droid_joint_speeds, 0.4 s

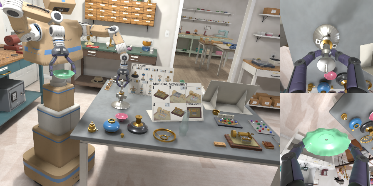R joints 138 40 -127 121 -74 3 100, 425 -347 390, 38 -19 -90, 45 90 -1, 113, tips 0 -65 147, 0 65 147. L joints 97 9 -128 63 -59 22 -3, 484 212 179, 0 1 -100, 87 49 0, 21, tips 0 19 145, 0 -19 145. Torso joints 588. Base. Camera 1321 -1200 766, -40 84 -36, 88 46 10

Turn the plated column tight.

[-0.01, 0.00, 0.00, 0.01, 0.01, -0.01, 0.01, 0.22, 0.000, 0.000, 0.000, 0.000, 0.006, -0.002, -0.02, 0.02, 0.03, 0.00, 0.00, -0.03, -2.13, 0.95, 0.000, 0.000, 0.000, 0.000, 0.000, 0.000, 0.005, 0.000, 0.000, 0.000]
